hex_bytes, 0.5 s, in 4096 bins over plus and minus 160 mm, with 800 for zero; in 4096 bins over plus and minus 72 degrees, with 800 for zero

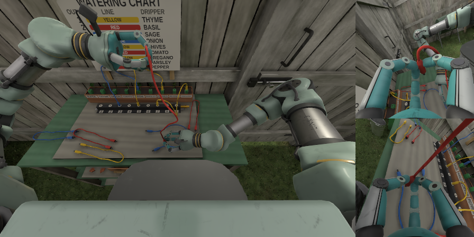R -54 526 268, -86 45 25, 25 -7 97, 4, tips 0 -20 145, 5 1 147, -4 1 147. L -68 158 324, 99 15 -3, 0 -16 -99, 8, tips 0 26 131, 5 2 131, -4 0 132. Base. Head 0 53. Camera 632, 0 80 60, 100 0 0

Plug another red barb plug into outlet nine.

8AF8B07DC77080D840AAD80080080080080080080080080071677C7F881F8097BAE30800800800800800800800800800800800800800800
